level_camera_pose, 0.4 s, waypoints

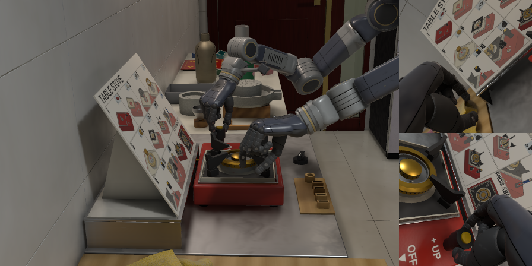R 39 492 1398, 0 100 0, -72 -1 -69, 16, tips 15 25 124, 15 68 125, 7 44 63, -10 42 57, -22 41 51. L 94 443 1027, -45 88 -17, 89 43 -11, 9, tips 15 -30 125, 15 -64 126, 7 -44 74, -10 -40 66, -22 -39 59. Base. Camera 605, -1 34 94, 100 3 0
R510623600500600500428499431016t500500500i500500500m500500500r500500500l500500500 L524611507455588483589543489009t500500500i500500500m500500500r500500500l500500500 B500500500

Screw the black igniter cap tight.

R510623600499600501400499508001t501513497i502485496r500502499 L524611507455588483589543489010
